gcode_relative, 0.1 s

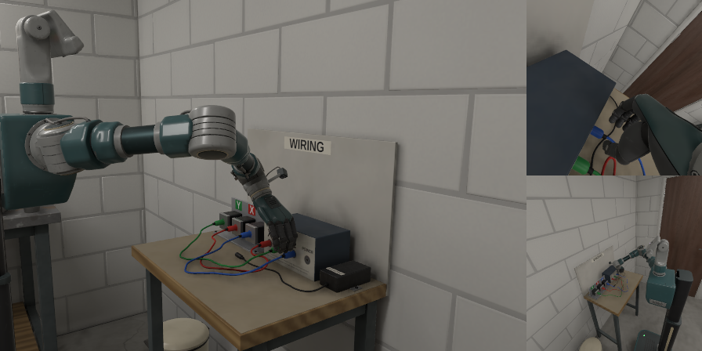R 539 -373 87, 12 -1 -99, -9 -100 0, 31, tips 14 24 124, 21 70 125, 4 70 125, -12 69 121, -27 70 109. Base. Camera -240 -1167 459, 66 74 -16, 75 -66 1

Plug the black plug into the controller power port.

G91 G1 X-8.2 Y-4.8 Z3.9 A0.0 B0.5 C4.8 S29.9
M100 (thumb) 0.8 1.0 0.2
